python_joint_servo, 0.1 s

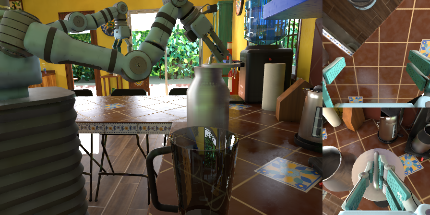R joints 64 21 85 7 -106 -165, 595 -383 1275, 66 -22 -72, -39 -92 -8, 9. L joints 101 0 13 0 -114 0, 552 212 1271, 0 0 -100, 0 100 0, 120. Torso joints 474. Camera -58 -906 1289, 59 78 -23, 79 -61 -4
right.servo_j([1.119, 0.360, 1.488, 0.120, -1.855, -2.885])
right.gripper.move(0.009)
left.servo_j([1.769, -0.001, 0.229, -0.001, -1.995, 0.000])
left.gripper.move(0.120)
torso.move(0.474)

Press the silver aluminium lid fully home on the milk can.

right.servo_j([1.217, 0.259, 1.361, 0.032, -1.801, -2.913])
right.gripper.move(0.000)
left.servo_j([1.741, 0.000, 0.293, 0.000, -2.032, 0.000])
